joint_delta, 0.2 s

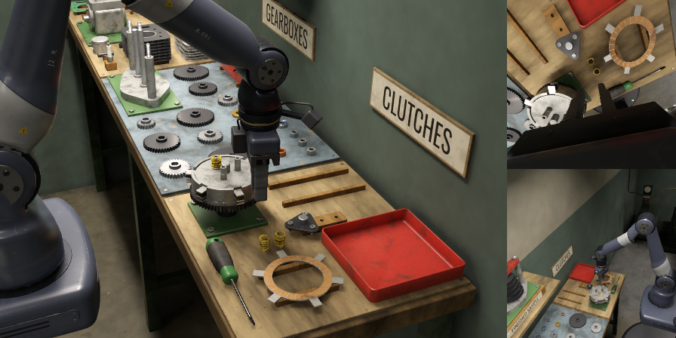R joints 1 30 98 0 52 13, 461 -8 117, -1 0 -100, -24 -97 1, 28. Torso joints 478. Base. Camera 83 -880 715, 33 79 -51, 92 -39 0

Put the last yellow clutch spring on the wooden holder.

R437453498503550746500 B500500500
